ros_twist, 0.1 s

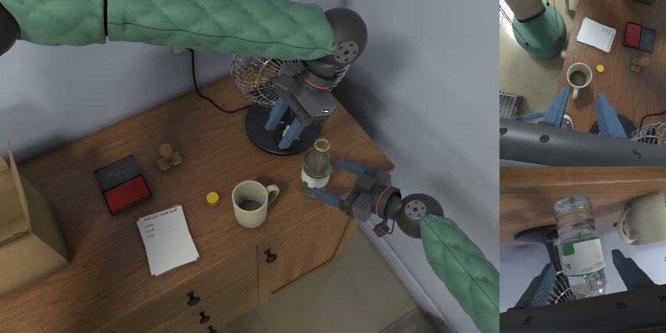R 797 -207 99, 38 86 -34, -91 41 0, 83. L 759 -90 283, -34 34 -88, 70 71 0, 39. Camera 315 -175 914, 49 16 -86, 27 -96 -2

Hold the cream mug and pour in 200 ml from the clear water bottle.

right_twist: {linear: {x: 0.046, y: 0.093, z: -0.028}, angular: {x: 0.02, y: 0.01, z: 0.01}}
right_gripper: {position: 0.080}
left_twist: {linear: {x: 0.000, y: 0.001, z: 0.000}, angular: {x: 0.00, y: 0.00, z: 0.00}}
left_gripper: {position: 0.039}
